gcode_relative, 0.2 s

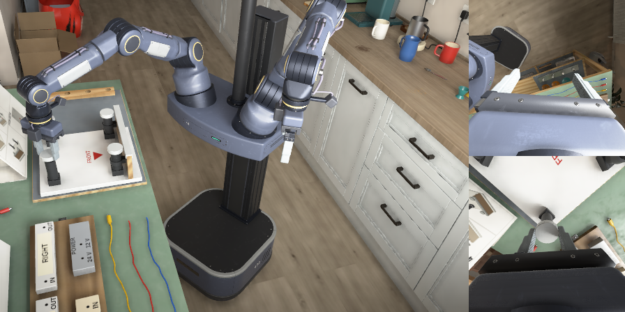R 663 -220 989, 0 0 -100, -29 96 0, 46. L 355 417 1196, 0 0 -100, 87 50 0, 110. Base. Camera 1200 806 1879, -65 -42 -63, -60 79 9

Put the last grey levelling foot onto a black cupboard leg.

T1 G91 G1 X0.0 Y0.0 Z0.0 A0.0 B0.0 C0.0 S55.6
